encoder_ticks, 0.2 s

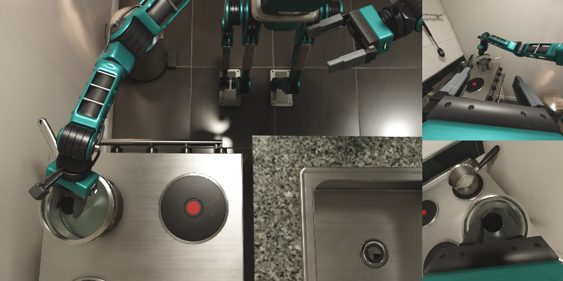R joints 77 44 -35 47 -143 75 14, 658 -562 1103, 58 -31 -75, -45 -89 3, 40. L joints 64 43 -38 141 -105 49 2, 335 -10 1242, 31 -94 -15, -90 -24 -36, 94. Torso joints 216. Camera 671 -241 1975, -19 0 -98, -1 100 0
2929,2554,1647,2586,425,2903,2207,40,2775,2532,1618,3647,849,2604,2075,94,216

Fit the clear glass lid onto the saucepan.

2922,2555,1648,2592,425,2901,2211,30,2775,2533,1619,3647,849,2604,2075,94,216
